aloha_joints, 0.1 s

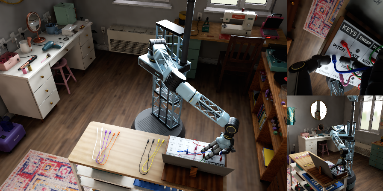R joints -60 87 59 60 106 -67 -39, 162 854 63, 8 -1 -100, 90 -42 7, 23, tips 0 -24 158, 30 125 157, 0 22 161, -30 126 155. Torso joints 613. Base. Camera 1189 1318 1410, -46 -62 -63, -80 60 0
[-1.047, 1.515, 1.026, 1.040, 1.843, -1.178, -0.678, 0.15, 0.000, -0.024, 0.158, 0.030, 0.125, 0.157, 0.000, 0.022, 0.161, -0.030, 0.126, 0.155, 0.613, 0.000, 0.000, 0.000]

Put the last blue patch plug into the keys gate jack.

[-1.033, 1.479, 1.041, 1.070, 1.855, -1.200, -0.671, 0.16, 0.000, -0.024, 0.158, 0.030, 0.125, 0.157, 0.000, 0.023, 0.161, -0.030, 0.127, 0.155, 0.614, 0.000, 0.000, 0.000]
